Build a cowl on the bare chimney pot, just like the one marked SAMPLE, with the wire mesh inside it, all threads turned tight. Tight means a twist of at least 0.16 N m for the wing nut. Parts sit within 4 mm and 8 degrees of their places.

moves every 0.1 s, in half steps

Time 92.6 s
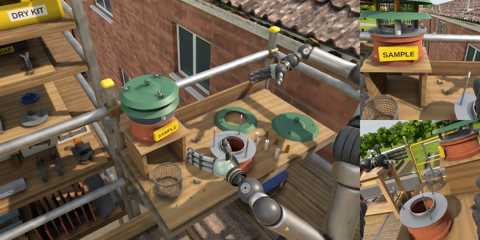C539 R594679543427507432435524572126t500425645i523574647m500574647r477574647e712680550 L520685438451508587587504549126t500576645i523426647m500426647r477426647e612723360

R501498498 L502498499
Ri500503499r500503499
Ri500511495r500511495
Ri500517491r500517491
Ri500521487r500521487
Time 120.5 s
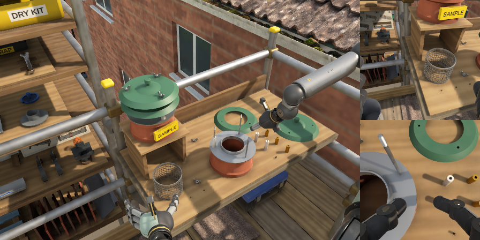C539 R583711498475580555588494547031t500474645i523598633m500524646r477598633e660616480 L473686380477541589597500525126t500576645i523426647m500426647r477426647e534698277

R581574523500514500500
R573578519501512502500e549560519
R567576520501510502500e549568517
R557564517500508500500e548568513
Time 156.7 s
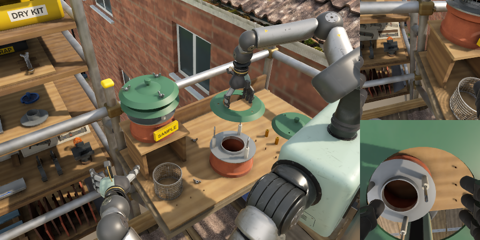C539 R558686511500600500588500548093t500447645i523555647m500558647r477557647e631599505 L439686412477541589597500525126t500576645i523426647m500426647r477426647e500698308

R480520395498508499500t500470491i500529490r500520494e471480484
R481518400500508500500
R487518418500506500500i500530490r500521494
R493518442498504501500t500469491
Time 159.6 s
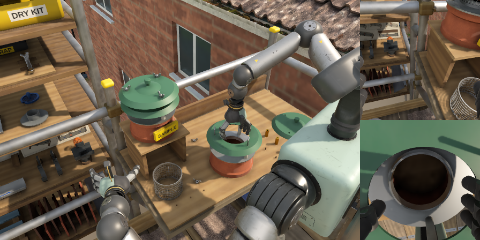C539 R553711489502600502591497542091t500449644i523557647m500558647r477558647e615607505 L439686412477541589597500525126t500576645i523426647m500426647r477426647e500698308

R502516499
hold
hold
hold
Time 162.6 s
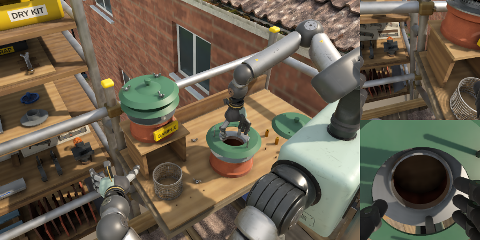C539 R553710489502600502591497542078t500451645i523548647m500547647r477548646e616606505 L439686412477541589597500525126t500576645i523426647m500426647r477426647e500698308

R502428499
R502430499
R502436501
R502454501
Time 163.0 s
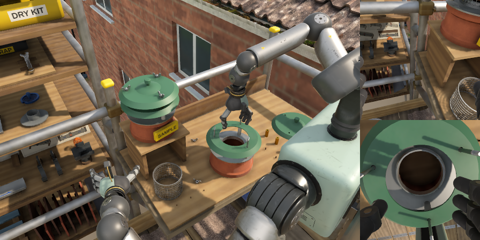C539 R552694489502600502591497542079t500451645i523548647m500547647r477548646e620599503 L439686412477541589597500525126t500576645i523426647m500426647r477426647e500698308

hold
hold
hold
hold
R504498499i500501500
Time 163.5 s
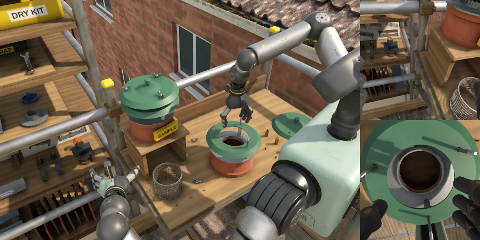C539 R552693489502600502591497542079t500451645i523548647m500547647r477548646e621598502 L439686412477541589597500525126t500576645i523426647m500426647r477426647e500698308

Rt500495501i500508500m500504500r500508501
Rt500487502i500524498m500513501r500524499
Rt500480502i500538492m500521501r500536494
Rt500481500i500541487m500522499r500543484
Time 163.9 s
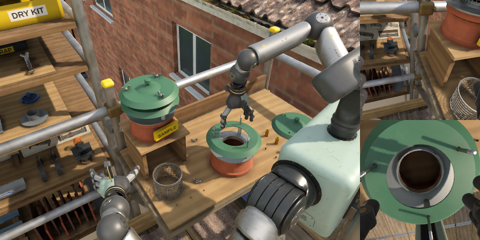C539 R553693489502600502591497542109t500437647i523577644m500564648r477576644e621598502 L439686412477541589597500525126t500576645i523426647m500426647r477426647e500698308

Rt500484498i500529487r500528487
Rt500490498i500516490r500517490
Rt500495499i500507494r500507495
Ri500503498r500506496
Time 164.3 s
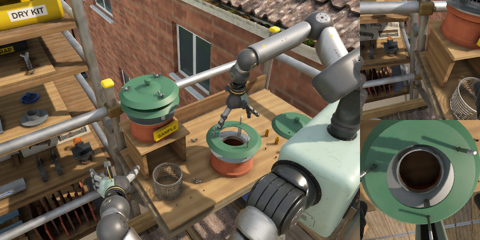C539 R553693489502600502591497542126t500425645i523597634m500573647r477600631e621598502 L439686412477541589597500525126t500576645i523426647m500426647r477426647e500698308

hold
Ri500504496 B492499500
Ri500504496 B479497500
B464495500
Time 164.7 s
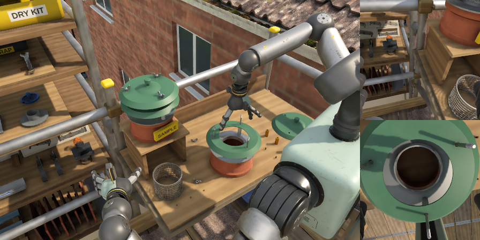C539 R556694486503600502591497542126t500424645i523601630m500574646r477602629e624598500 L442687409478541588597499525126t500576645i523426647m500426647r477426647e502698306

B452493500
B445492501
B441491501
B444491501
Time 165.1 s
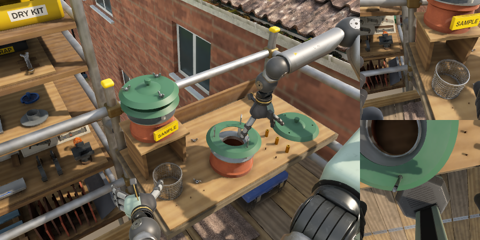C539 R576693470502600502591497542126t500424645i523603629m500574646r477602629e642597485 L463685392477541589597500525126t500576645i523426647m500426647r477426647e521698291

B449492500
B459494500
B472497500
B486498500
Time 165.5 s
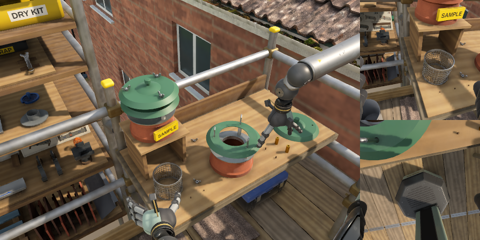C539 R589693459502600503591497542126t500424645i523603629m500574646r477602629e655598474 L475685382477540589597500525126t500576645i523426647m500426647r477426647e535698280

hold
hold
hold
hold
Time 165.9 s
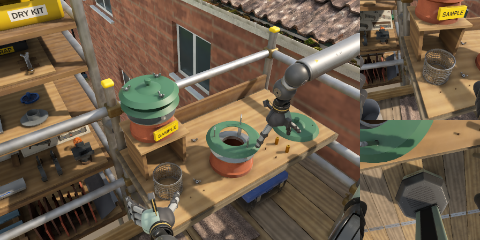C539 R587693461502600502591497542126t500424645i523603629m500574646r477602629e656598473 L474686383477541588597499525126t500576645i523426647m500426647r477426647e535698279

hold
hold
hold
hold
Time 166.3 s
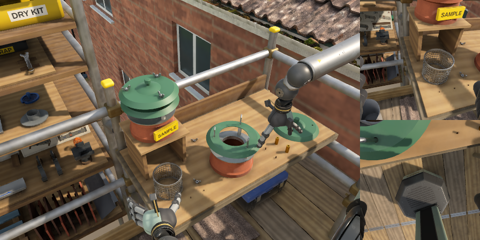C539 R588693460502600502591497542126t500424645i523603629m500574646r477602629e656598473 L475686382477541589597500525126t500576645i523426647m500426647r477426647e536698279

hold
R509504504502500501500m500499500
R516510508505500503500t500504500m500495500
R519516513507500504500t500508500m500492500
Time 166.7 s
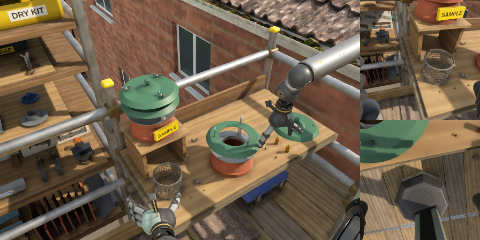C539 R589694461501600504591497542126t500425645i523603629m500572647r477602629e658598474 L474686382477541589597500525126t500576645i523426647m500426647r477426647e535698279

R520518518507500504500t500510500m500490500
R522522520507500504500t500510499m500490500
R525524521510502503500t500509499m500490500
R527526522512502503500t500508500m500490500
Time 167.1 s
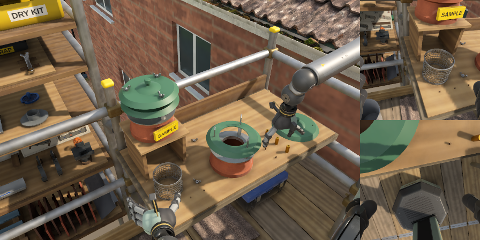C539 R594700466499599511591496541101t500438645i523603629m500558647r477602629e661600476 L475686382477541588597500525126t500576645i523426647m500426647r477426647e535698279

R527524522511500505500t500507500m500489500
R527526524511500505500t500506500m500488500
R527526524511500505500t500507500m500488500
R527526524511500505500t500507500m500489500
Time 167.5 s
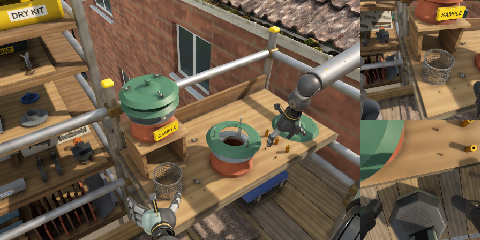C539 R599706471495598519591496541080t500445645i523603629m500544647r477602629e665603478 L475686382477541589597500525126t500576645i523426647m500426647r477426647e535698279

R527526522511500505500t500508500m500489500
R527526522511502505500t500509500m500489500
R527526522511502505500t500509500m500488500e513510506
R527526522509500504500t500509500m500488500
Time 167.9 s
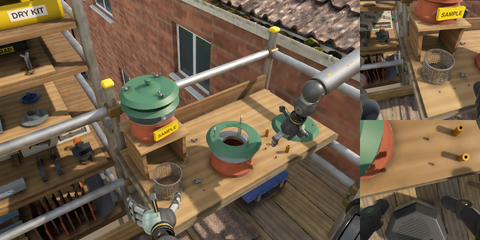C539 R605711476492596527591496540059t500454645i523603629m500531647r477602629e670606480 L475686382477541588597500525126t500576645i523426647m500426647r477426647e535698279

R527524524510500503500t500509500m500495500
R527526524512500503500t500509500m500495500
R527526524511500505500t500510500e522530512
R527528522511500505500t500511500e527542515
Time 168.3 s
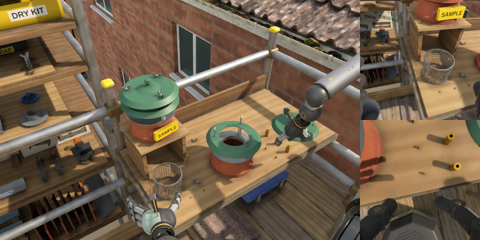C539 R610717481490593534591496540043t500464646i523603629m500525647r477602629e674611482 L475686382477541588597500525126t500576645i523426647m500426647r477426647e536698279

R527526522511502505500e525542515
R527526522511502505500t500508498i500498502m500488496r500498502
R527526524511500505500t500502499i500500501m500499500r500501500e527536509
R527526524511500505500t500504499m500502500e531544508
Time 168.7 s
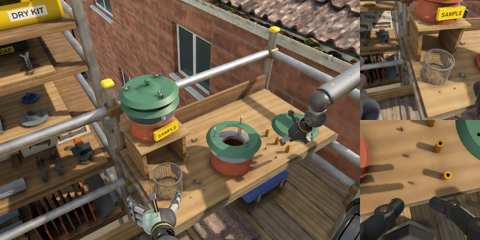C539 R615723487487590542592495539030t500472645i523603629m500520646r477603629e680619484 L475686382477541588597500525126t500576645i523426647m500426647r477426647e536698279

R527526524511502505500t500503500e533542507
R527526522511500505500e534542505
R525526521512500503500i500502498e534548505
R525526521512500503500i500502498e539552502
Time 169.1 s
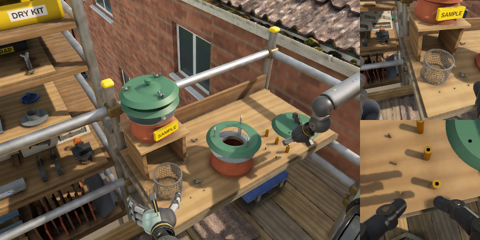C539 R620728491485586548592495539031t500474645i523601631m500524646r477602630e688629486 L475686382477541588597500525126t500576645i523426647m500426647r477426647e535698279

R525526523511502505500e542550499
R523522521509502504500
R522520518507500504500e541532494
R519518515507500504500i500503497e539532492
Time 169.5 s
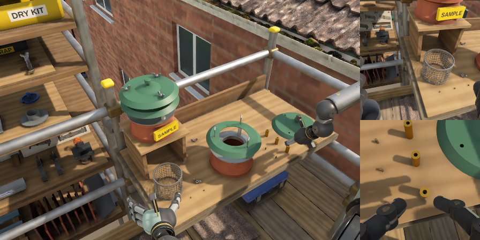C539 R625734496482582554592495538031t500475645i523601631m500524646r477602630e696637485 L475686382477541588597500525126t500576645i523426647m500426647r477426647e535698279

R517514513507500504500e533524492
R512510509506500502500e518516494
R509508506504500501500e512510495
R506504502
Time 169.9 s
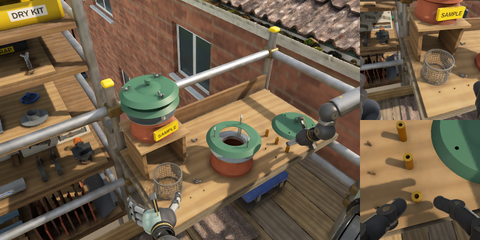C539 R627737498481580557593495538031t500475645i523601631m500524646r477602630e702641483 L475686382477541588597500525126t500576645i523426647m500426647r477426647e535697279

hold
hold
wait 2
R502498501
R499508504
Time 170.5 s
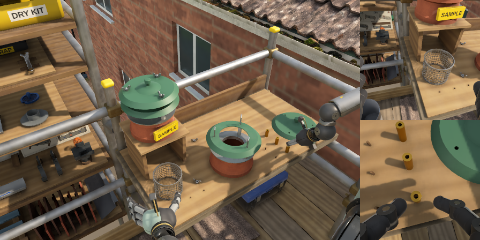C539 R627736498481580557592495538031t500475645i523601631m500524646r477602630e702641483 L475686382477541588597500525126t500576645i523426647m500426647r477426647e535698279

R493526513
R490538514t500503500i500502498m500497500r500501499
R494536509t500501500
R497530505t500505499i500500499m500492498r500499501e500524500
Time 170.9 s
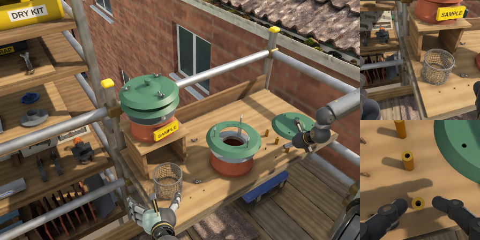C539 R625744501481580557592494538028t500476644i523600632m500522646r477601631e700644484 L475686382477541588597500525126t500576645i523426647m500426647r477426647e535698279

R499528502t500501500i500502498m500499500r500502498e503526497
R504522501t500502500m500498500r500502498
Rt500505499i500502498m500493498r500499500
R500500500t500500501i500504496m500500501r500502498
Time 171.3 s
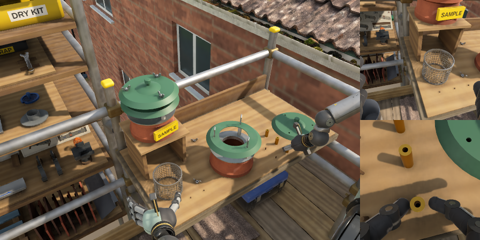C539 R625748502481580557592495538019t500479644i523598633m500516645r477599633e701648483 L475686382477541588597500525126t500576645i523426647m500426647r477426647e536698279

Ri500503498m500502501r500504496
Rt500501501i500505496m500501502r500504496
Rt500504500m500497500
Rt500505500m500495500r500503497
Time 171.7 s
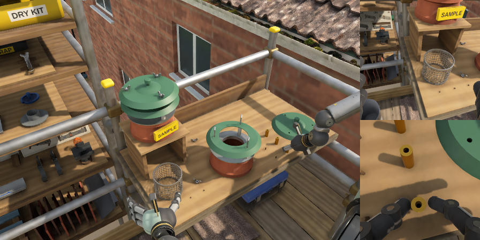C539 R625748502481580557592495538018t500481645i523601630m500517646r477598633e701648483 L475686382477541588597500525126t500576645i523426647m500426647r477426647e536698279

Rt500505500m500495500
Rt500505500m500496500
Rt500501500m500499500
R502500499t500504498m500494497r500503497
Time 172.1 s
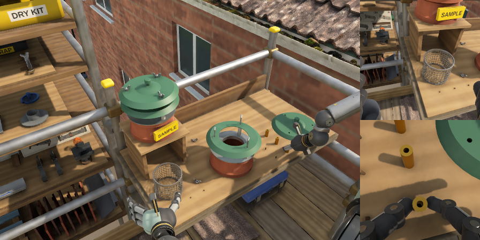C539 R625748501481580557592495538014t500483645i523602630m500515647r477598633e701648483 L475686382477541588597500525126t500576645i523426647m500426647r477426647e536698279

Rt500507497i500497502m500487495r500501500
Rt500510496i500494505m500484493r500497502
Ri500492506r500495504
Rt500510496i500494504m500485494r500494505
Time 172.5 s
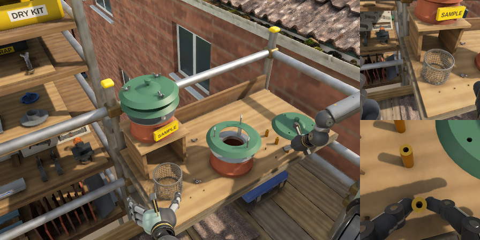C539 R625748501481580557592495538011t500484645i523594637m500513646r477596635e701648483 L475686382477541588597500525126t500576645i523426647m500426647r477426647e536698279

Ri500496503r500493505
hold
Rt500510496i500501499
Rr500496502
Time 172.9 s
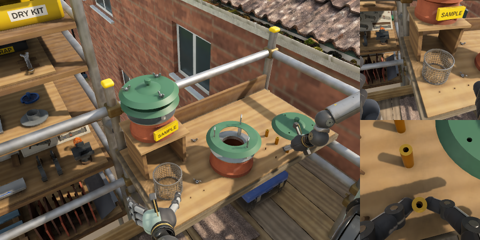C539 R625748501481580557592495538010t500484644i523589640m500513646r477589640e701648483 L475686382477541588597500525126t500576645i523426647m500426647r477426647e536698279

Rr500496502
Ri500497502r500495503
R501498498i500495503r500495503
hold
Ri500498501r500498501
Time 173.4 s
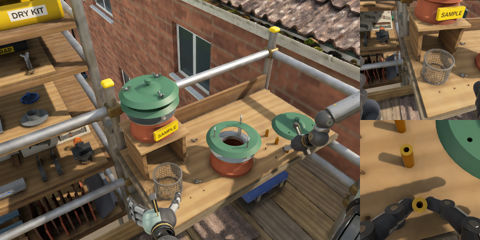C539 R625748501481580557592495538010t500484644i523585642m500513646r477582644e700648483 L475686382477541588597500525126t500576645i523426647m500426647r477426647e536698279

hold
Ri500499500
R501496498
R501478498i500498501r500499500
R498456499i500496502
R488444497500498500500
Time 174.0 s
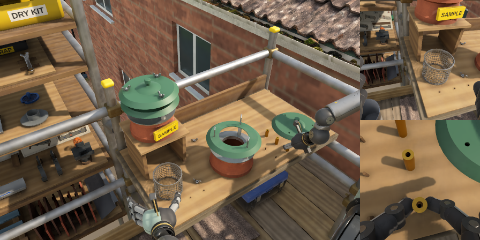C539 R625745501481580557592495538010t500484644i523583643m500513646r477581644e701646483 L475686382477541588597500525126t500576645i523426647m500426647r477426647e536698279

R477440492500496500500r500497501
R463428490500494500500
R453416490500492500500
R449414489500490500500e456452509
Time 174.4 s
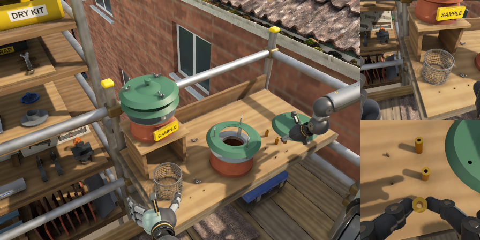C539 R617729500478580556591495542010t500484644i523580645m500513646r477578645e696641485 L475686382477541588597500525126t500576645i523426647m500426647r477426647e536698279

R445414488500490500500e450448508
R440420484500490500500e437436504
R432428482500490500500e428418498
R426436484500492500500e423430494
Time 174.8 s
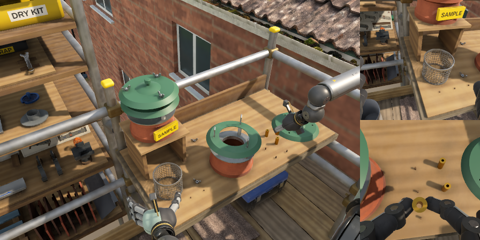C539 R606713497475580555588495548010t500484644i523580645m500513646r477578645e684626486 L475686382477541588597500525126t500576645i523426647m500426647r477426647e535698279

R418444480500492500500e422438490
R414452479500490500500e419444485
R410456480500490500500e422456483
R410464480500490500500e424476484
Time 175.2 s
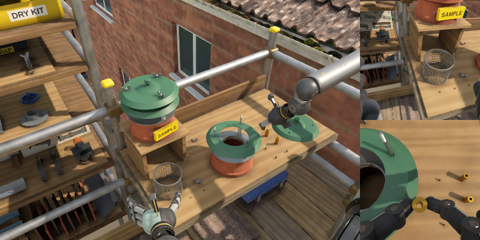C539 R585701493471580553584495554010t500484644i523580645m500513646r477578645e667614483 L475686382477541588597500525126t500576645i523426647m500426647r477426647e536698279

R409472478500490500500e426486482
R407474477499490502500e425486478
R409476478499490502500e428492477
R406474479501490502500
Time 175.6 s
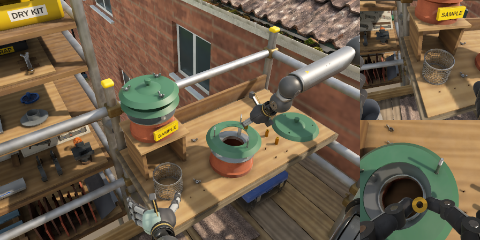C539 R564695488467580550580495560010t500484644i523580645m500513646r477578645e651611478 L474686382477541588597500525126t500576645i523426647m500426647r477426647e535698279

R408476480500490500500
R408476480500492500500
R414478479499492502500
R434482483501492502500
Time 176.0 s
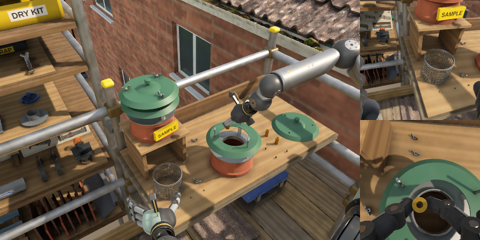C539 R543691484464580548576495565010t500484644i523580645m500513646r477578645e636611472 L474686382477541588597500525126t500576645i523426647m500426647r477426647e535698279

R453486490
R477492494499498502500
R496496499
hold
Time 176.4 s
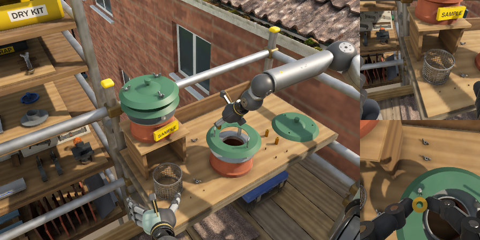C539 R536689482463580547574495567010t500484644i523580645m500513646r477578645e631611469 L474686382477541588597500525126t500576645i523426647m500426647r477426647e535698279

hold
hold
hold
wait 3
R503498503
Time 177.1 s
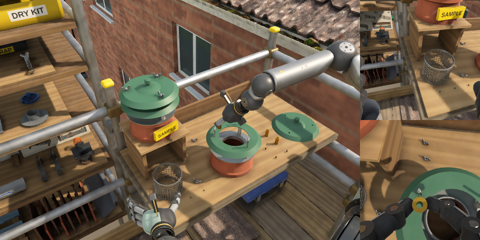C539 R536689483462580547574495567010t500484644i523580645m500513646r477578645e631611469 L475686382477541588597500525126t500576645i523426647m500426647r477426647e535698279

R500498506501500498500
R498500508
R496500507
R496500507
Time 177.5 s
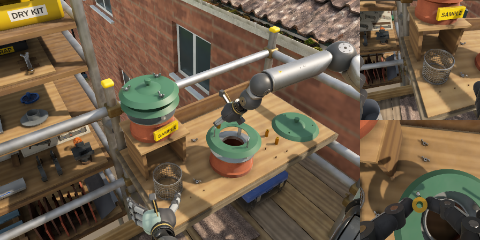C539 R535689484463580547574494567010t500484644i523580645m500513646r477578645e630611469 L474686382477541588597500525126t500576645i523426647m500426647r477426647e535698279

R496500509502500501500
R496500509
R496500507501500498500
R496502507
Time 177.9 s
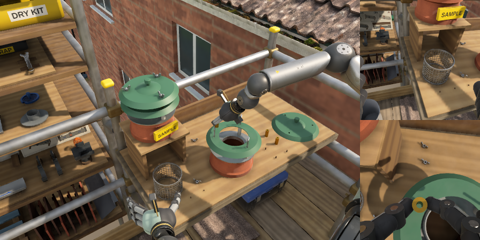C539 R534690486464580548574493567010t500484644i523580645m500513646r477578645e629612468 L475686382477541588597500525126t500576645i523426647m500426647r477426647e535698279

R496504507
R498504508
R498506506
R501508502502500501500
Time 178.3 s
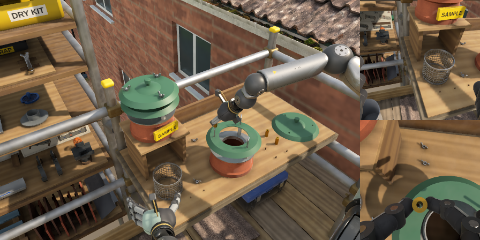C539 R532691488464580548574493567010t500484644i523580645m500513646r477578645e628613468 L475686382477541588597500525126t500576645i523426647m500426647r477426647e535698279

R502508501t500509497i500499500m500484493
R502508499500500500500
R504506501
R504502501
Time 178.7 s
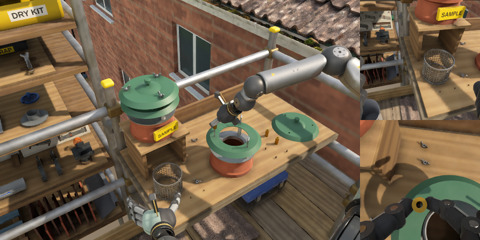C539 R532693488464580548574493567010t500484645i523578645m500513646r477578645e627614468 L475686382477541588597500525126t500576645i523426647m500426647r477426647e535698279

hold
hold
R504526499
R504554499
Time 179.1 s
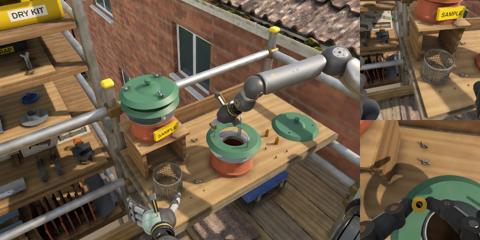C539 R532694488464580548574493567010t500484645i523578645m500512646r477578645e627615468 L475686382477541588597500525126t500576645i523426647m500426647r477426647e535698279

R504562499
R502550501
R504528499
R504508499
